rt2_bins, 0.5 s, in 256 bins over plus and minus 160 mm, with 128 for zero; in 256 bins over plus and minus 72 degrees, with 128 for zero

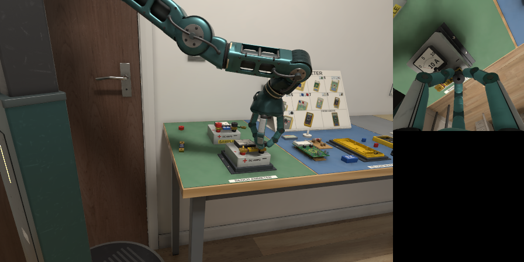R 367 -399 84, 0 0 -100, -33 -94 0, 20, tips 0 -18 152, 16 9 153, -16 9 152. Base. Camera -276 -637 352, 74 58 -34, 62 -78 3

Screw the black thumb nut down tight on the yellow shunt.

0 128 127 128 128 128 75 248 128 130 127 126 127 127 131 126 126 128 128 128
